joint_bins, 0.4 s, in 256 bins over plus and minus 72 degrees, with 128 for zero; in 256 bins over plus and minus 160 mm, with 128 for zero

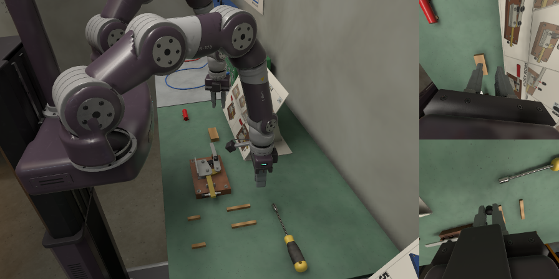R joints -22 63 18 85 -2 13 30, 441 -38 87, 1 0 -100, -11 -99 0, 16. L joints 30 43 40 80 0 17 -141, 392 381 131, 0 0 -100, 94 -35 0, 28. Torso joints 930. Base. Camera 213 -693 758, 10 80 -59, 99 -16 -6

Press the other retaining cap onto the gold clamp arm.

104 125 132 133 126 122 153 0 128 128 128 128 128 128 128 76 128 128 128 128
